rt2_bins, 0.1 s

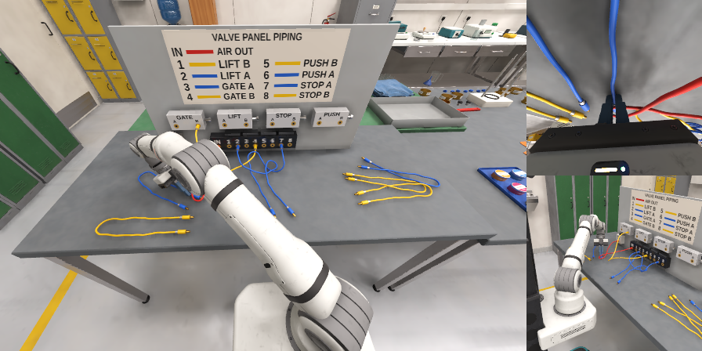R 495 411 16, -24 -47 -85, 88 -47 1, 5. Base. Head -3 46. Camera 4 145 597, 70 -4 -72, -6 -100 0

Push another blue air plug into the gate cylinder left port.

0 130 132 129 130 128 130 255 128 128 128 128 128
